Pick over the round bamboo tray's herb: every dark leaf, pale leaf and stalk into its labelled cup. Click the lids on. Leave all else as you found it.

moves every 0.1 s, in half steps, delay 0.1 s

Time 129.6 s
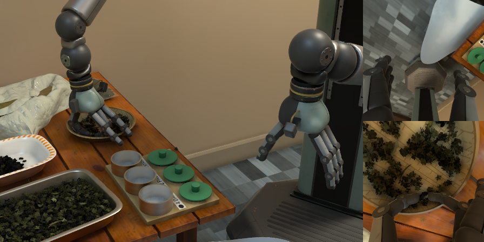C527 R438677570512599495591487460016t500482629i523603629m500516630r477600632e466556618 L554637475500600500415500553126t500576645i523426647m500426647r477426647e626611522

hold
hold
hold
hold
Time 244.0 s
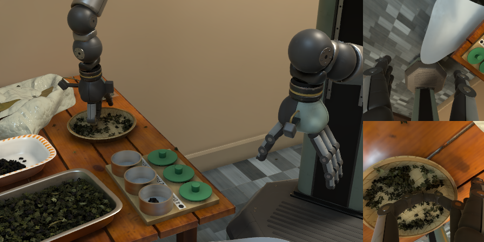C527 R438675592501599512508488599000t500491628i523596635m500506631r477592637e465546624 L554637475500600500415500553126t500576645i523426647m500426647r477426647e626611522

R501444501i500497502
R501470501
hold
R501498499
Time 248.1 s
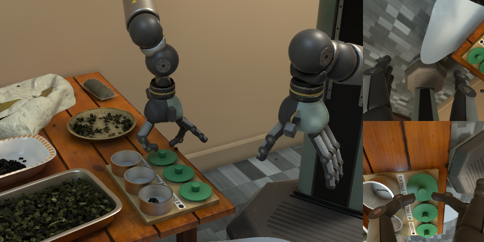C527 R488667538500600500589500546030t500476629i523602629m500523631r477602629e466561600 L554637475500600500415500553126t500576645i523426647m500426647r477426647e626611522

R540496430
R536498437
R526500455
R514500478
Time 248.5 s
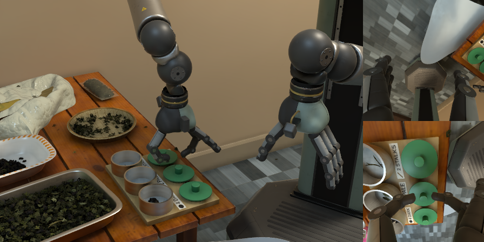C527 R496666524500600500589500546030t500476629i523602629m500523631r477602629e469566587 L554638475500600500415500553126t500576645i523426647m500426647r477426647e626611522

hold
hold
hold
R501510499t500502500m500498500
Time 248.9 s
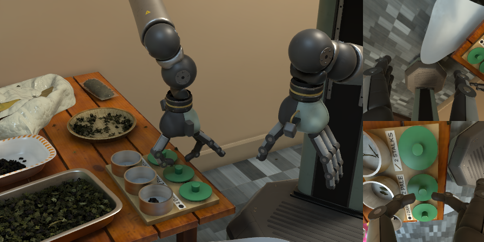C527 R497666521500600500589500546030t500476629i523602629m500523631r477602629e470566584 L554637475500600500415500553126t500576645i523426647m500426647r477426647e626611522

R501522499t500505500m500495500
R501526499t500509500m500491500
R501520501t500511500m500489500
R501512501t500501499i500499501m500497498r500499501
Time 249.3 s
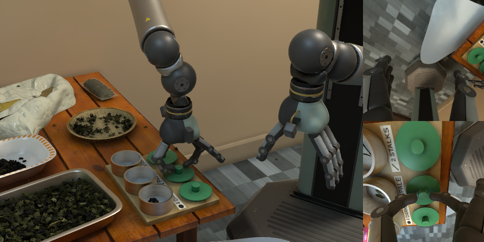C527 R497671521500600500589500546019t500481629i523602629m500517631r477602629e471568583 L554638475500600500415500553126t500576645i523426647m500426647r477426647e626611522

Rt500502498i500495504m500495496r500496504
Rt500503497i500494505m500490493r500494505
Rt500505497i500494505m500490495r500494505
R501498501t500506498i500494505m500490496r500494505
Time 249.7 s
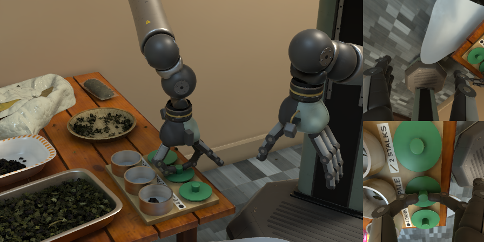C527 R497672521500600500589500546015t500482627i523598633m500515629r477598633e472569583 L554638475500600500415500553126t500576645i523426647m500426647r477426647e626611522

Rt500506498i500494505m500490496r500494505
Ri500493505r500493505
R500492500t500507498i500493504
R497460497e489478497
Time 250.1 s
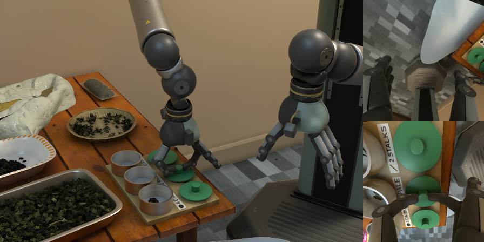C527 R497672521500600500589500546014t500483628i523591639m500515629r477591639e472569583 L554638475500600500415500553126t500576645i523426647m500426647r477426647e626611522

R486430491i500495503m500489495r500496503
R445442473t500506497i500493504r500495503
R409474452
R406496452r500499500
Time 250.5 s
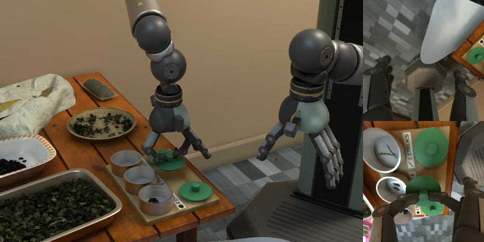C527 R489662517500600500589500546014t500483628i523584643m500515630r477586642e469563583 L554637475499600500415500553126t500576645i523426647m500426647r477426647e626611522

R424502460i500497501r500499500
R461502480r500498501
R487498493i500498501r500496502
hold
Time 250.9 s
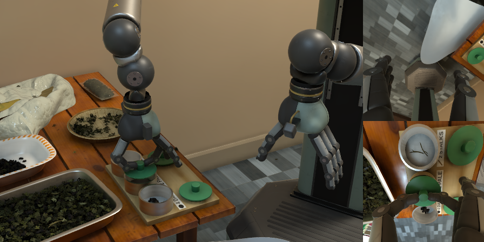C527 R475662510501600500589499546014t500483628i523579644m500515630r477584643e469561577 L554638475500600500415500553126t500576645i523426647m500426647r477426647e626611522

hold
Ri500498500r500498501
hold
R503504503
R503516500
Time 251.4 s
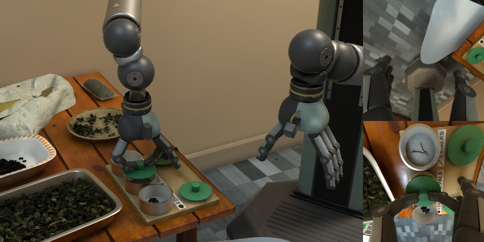C527 R475662510500600500589500546014t500483628i523577645m500515630r477581644e469561577 L554638475500600500415500553126t500576645i523426647m500426647r477426647e626611522

R503524500
R503526500
R503528503
R501540504
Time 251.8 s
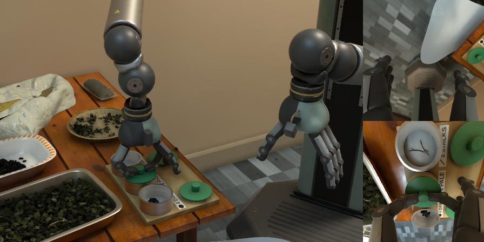C527 R475666509500600500589500546013t500483627i523577645m500514629r477580644e470563576 L554637475499600500415500553126t500576645i523426647m500426647r477426647e626611522

R501540504
hold
hold
hold
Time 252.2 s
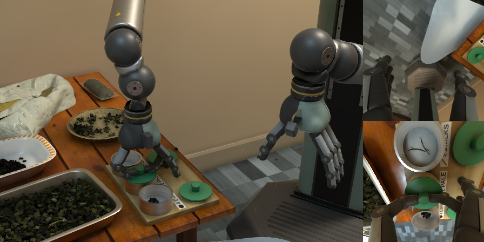C527 R475667509500600499589501546014t500484624i523577645m500516626r477580644e471564575 L555637475499600500415499553126t500576645i523426647m500426647r477426647e626611522

hold
hold
R504518507t500503503m500491501r500498500
R504502507t500501503m500493502
R503492506t500501503i500501500m500495502
